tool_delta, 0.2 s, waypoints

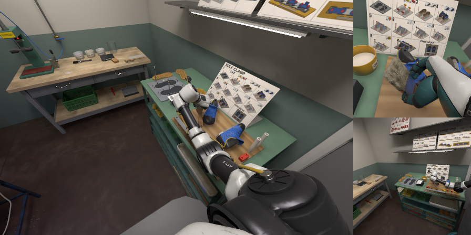R 150 536 641, -6 91 42, 99 -1 17, 44, tips 15 15 125, 24 74 126, 7 72 125, -10 43 56, -22 42 51. Base. Head -30 45. Camera 670, 0 71 70, 100 0 0

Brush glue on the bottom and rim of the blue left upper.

R495518501497506541485t503531493i498483496m500487496r500499500l501500500 B500500500 E501500
